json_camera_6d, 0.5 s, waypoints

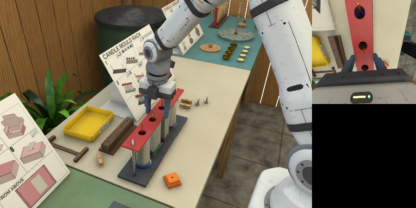R 4 28 937, 0 84 55, 91 23 -35, 56. Base. Camera 686, 1 -84 -55
{"arm": {"position": [0.004, 0.028, 0.937], "rotation": [0.415, -0.499, 0.761, 0.910, 0.230, -0.345], "gripper": 0.056}, "base": [0.000, 0.000, 0.000]}

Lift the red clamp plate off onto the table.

{"arm": {"position": [0.013, -0.030, 0.902], "rotation": [0.415, -0.498, 0.761, 0.910, 0.229, -0.346], "gripper": 0.046}, "base": [0.000, 0.000, 0.000]}
